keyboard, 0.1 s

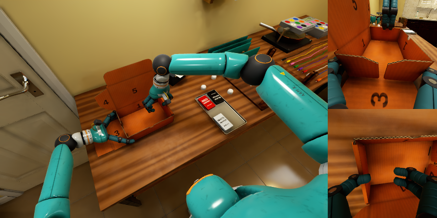R -36 558 404, -12 99 -6, -86 -13 -48, 45, tips 0 -31 128, 12 30 130, -12 30 131. L -187 595 329, 81 31 49, 52 -1 -85, 126, tips 0 89 136, 12 -89 137, -12 -89 137. Base. Camera 631, -1 82 58, 100 1 0

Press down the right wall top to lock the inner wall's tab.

R> f4
